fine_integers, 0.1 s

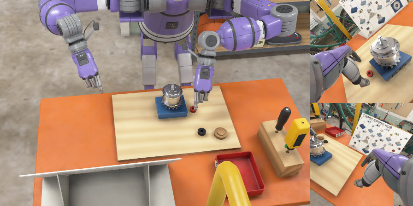R 474 -321 157, -4 26 -97, 99 17 0, 34, tips 15 13 125, 15 81 126, 6 44 74, -10 40 66. L 506 29 79, -1 -4 -100, -98 17 0, 45, tips 15 -6 124, 15 -87 125, 6 -44 74, -10 -40 66. Camera 1424 -242 1119, -66 8 -75, 10 99 2
47431,-32143,15722,-18873,-22414,-2487,3376,1482,1338,12462,1489,8054,12581,604,4373,7440,-977,4046,6581,50556,2909,7946,19980,-23806,477,4478,1527,-580,12433,1503,-8740,12537,625,-4376,7415,-1005,-4023,6566

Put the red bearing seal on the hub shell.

47435,-32162,15723,-18876,-22416,-2483,3425,1491,1357,12459,1490,8072,12582,604,4375,7451,-976,4026,6565,50636,3828,5644,20211,-24084,66,2921,1527,-1780,12433,1503,-7540,12537,627,-4310,7368,-1008,-4022,6576
